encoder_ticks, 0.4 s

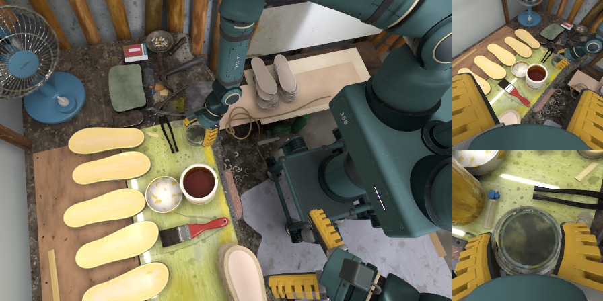R joints 21 65 -7 106 147 26 -18, 545 -254 84, 52 22 -83, 41 -91 1, 66. L joints -1 13 -9 139 100 33 15, 473 115 455, 55 -65 -52, -81 -58 -13, 87. Torso joints 99. Camera 594 64 885, -15 -28 -95, -96 27 7
2291,2793,1965,3257,3721,2348,1840,66,2041,2198,1943,3631,3191,2423,2218,87,99

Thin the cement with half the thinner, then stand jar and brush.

2232,2675,1973,3338,3699,2269,1859,45,2040,2197,1944,3631,3190,2422,2219,87,98
